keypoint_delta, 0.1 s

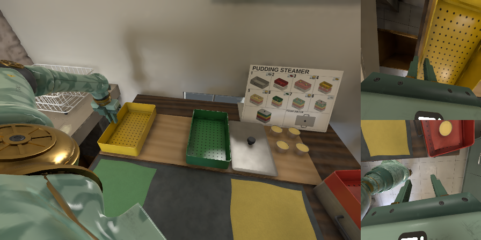R 460 331 -71, -1 99 17, 100 1 -1, 50. L -329 530 587, 2 100 9, 99 0 -17, 15. Base. Head 45 42. Camera 1371, 0 67 74, 100 0 0

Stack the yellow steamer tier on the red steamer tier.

R500500500 L500515501500501500500501500 B500500500
